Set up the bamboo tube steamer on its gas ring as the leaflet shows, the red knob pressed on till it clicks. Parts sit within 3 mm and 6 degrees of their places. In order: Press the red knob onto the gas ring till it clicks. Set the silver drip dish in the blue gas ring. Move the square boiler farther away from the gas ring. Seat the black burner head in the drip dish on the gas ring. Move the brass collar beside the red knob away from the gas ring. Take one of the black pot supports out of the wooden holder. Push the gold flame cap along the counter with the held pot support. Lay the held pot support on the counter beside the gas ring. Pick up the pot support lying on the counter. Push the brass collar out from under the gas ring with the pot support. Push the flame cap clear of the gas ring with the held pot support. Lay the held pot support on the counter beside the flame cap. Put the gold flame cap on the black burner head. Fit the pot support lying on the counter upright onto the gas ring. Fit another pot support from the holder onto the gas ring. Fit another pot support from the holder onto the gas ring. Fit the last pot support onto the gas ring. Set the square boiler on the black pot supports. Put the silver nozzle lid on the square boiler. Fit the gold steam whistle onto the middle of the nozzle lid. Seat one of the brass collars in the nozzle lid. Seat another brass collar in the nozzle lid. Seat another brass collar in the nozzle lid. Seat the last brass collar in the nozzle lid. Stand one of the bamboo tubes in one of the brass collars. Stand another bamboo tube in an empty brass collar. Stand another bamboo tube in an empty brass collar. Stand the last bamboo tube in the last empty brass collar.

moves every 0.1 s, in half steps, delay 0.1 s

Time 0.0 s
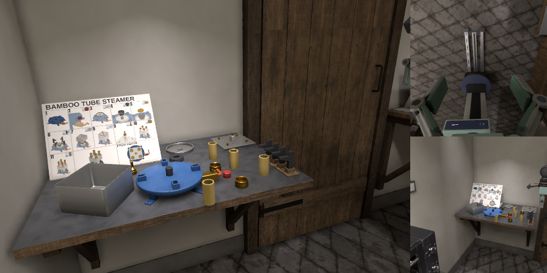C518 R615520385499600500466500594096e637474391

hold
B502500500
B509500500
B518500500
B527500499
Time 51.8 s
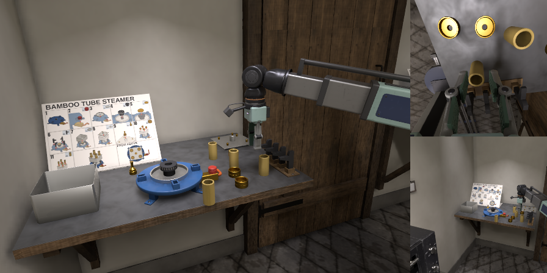C518 R541575465500600500486500599034e563523453

R534496499500548500500
R534496499500548500500
R534496499500548500500
R535496498500548500500
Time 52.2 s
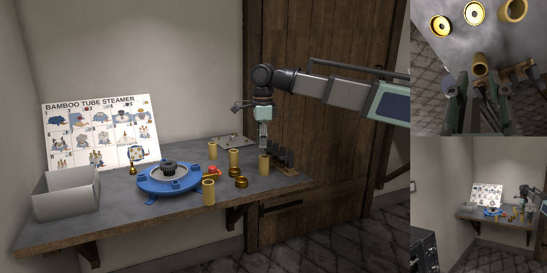C518 R546574465500600500511500599034e567522453

R535496498500548500500
R536496500500546500500
R536496500499546498500
R536496500499548498500
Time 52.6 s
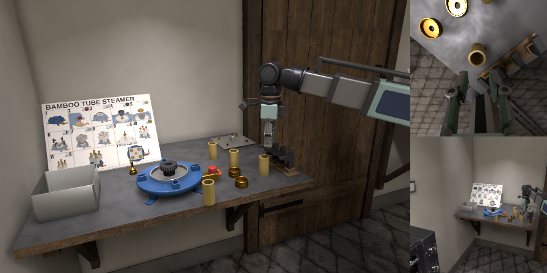C518 R552573465499600500539500592034e573522452

R537496498500548500500
R537498498500548500500
R540498499500548500500
R542498498500548500500
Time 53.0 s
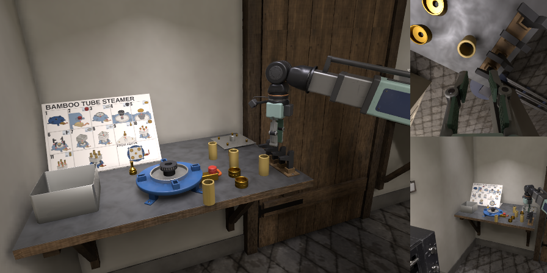C518 R559573465500600500567500575034e581522451

R544500500500548500500
R546502499500546500500
R546506499500546500500
R544510498500542500500
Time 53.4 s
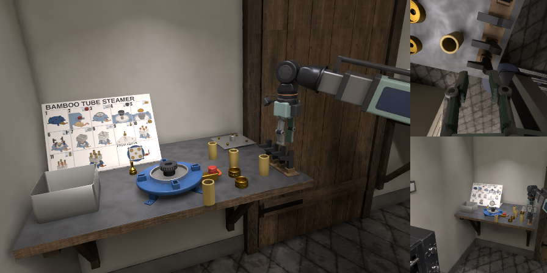C518 R567573464500600500585500553034e588522451

R540514499500536500500
R529518498499524498500
R519520500499514498500
R510516499
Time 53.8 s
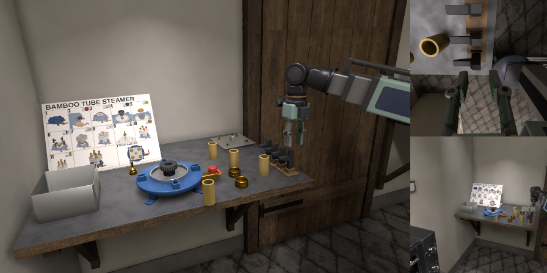C518 R573575464500600500593500536034e593524450

hold
hold
hold
R489506499
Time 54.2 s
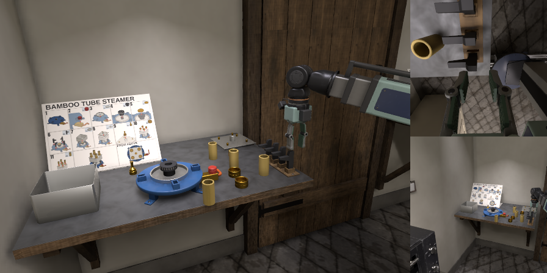C518 R574577464500600500594500533034e594525450

R480514498
R478524499501502502500
R485530499
R493528498
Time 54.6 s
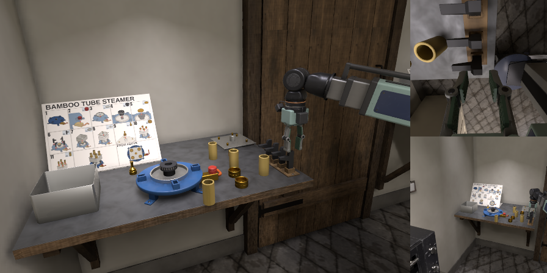C518 R571580464500600500595500532034e591528450

R497524499500500500500
hold
hold
hold
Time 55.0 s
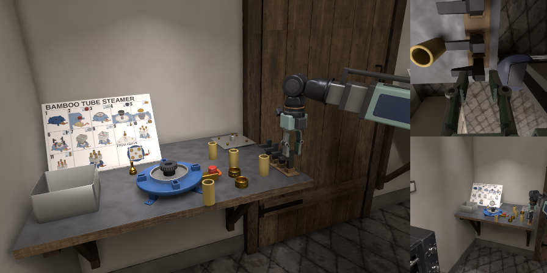C518 R571583464500600500595500532034e591531450

R500500500500500500466
hold
hold
hold
hold
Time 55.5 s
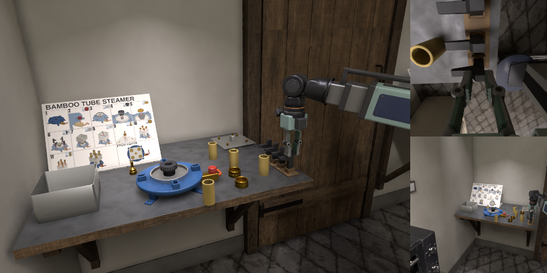C518 R571583464500600500595500532020e591531450

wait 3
R500484500
R500466500
R500448500
R500444500
